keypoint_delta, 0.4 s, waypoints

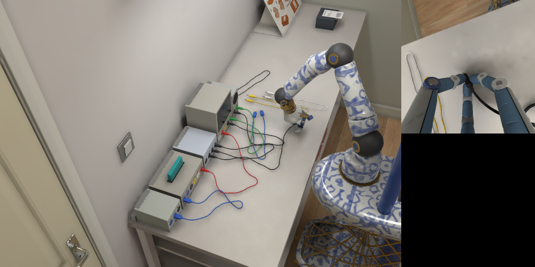R 351 1442 1441, 37 91 17, -84 41 -36, 8, tips 0 -14 144, 10 6 144, -9 4 144. Base. Camera 2287, -6 71 70, 100 8 0

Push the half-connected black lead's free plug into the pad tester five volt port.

R483458473491498517507493519t500508496i484492490m516493490 B500500500
